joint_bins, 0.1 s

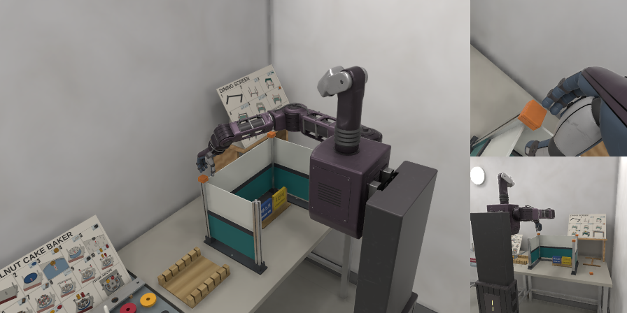R joints 88 21 -93 83 54 -70 69, 612 -11 366, 0 0 -100, 100 1 0, 41, tips 12 12 104, 18 66 106, 4 66 106, -11 66 102, -23 69 92. Torso joints 862. Base. Camera -352 851 1157, 60 -63 -50, -75 -66 -7

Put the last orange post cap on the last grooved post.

128 128 128 128 128 128 128 132 128 128 128 128 128 128 128 128 128 128 128 128 128 128 128 128 128 118 128
